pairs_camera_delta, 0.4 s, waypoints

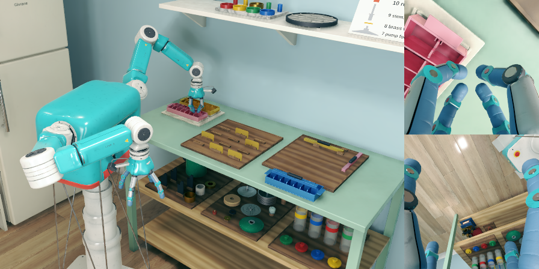R -194 178 1438, -2 90 44, 36 -41 84, 126, tips 0 -73 123, 72 0 123, 0 72 123, -72 0 123. L -31 -127 2326, -3 90 44, 70 33 -63, 18, tips 0 16 123, 16 0 122, 0 -15 123, -16 0 123. Base. Camera 1006, 2 -90 -44

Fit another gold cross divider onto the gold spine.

R: position x=+0 y=+0 z=+0 rotation rx=+0.0 ry=+0.0 rz=+0.1 middle middle_x=+0 middle_y=+0 middle_z=+0 ring ring_x=+0 ring_y=+0 ring_z=+0 | L: position x=+31 y=+55 z=-107 rotation rx=-0.7 ry=+25.4 rz=+12.4 grip=-1 thumb thumb_x=+0 thumb_y=+0 thumb_z=+0 index index_x=+1 index_y=+0 index_z=+0 middle middle_x=+0 middle_y=+0 middle_z=+0 ring ring_x=+0 ring_y=+0 ring_z=+0 | base forward=+0 left=+0 turn_left=+0.0
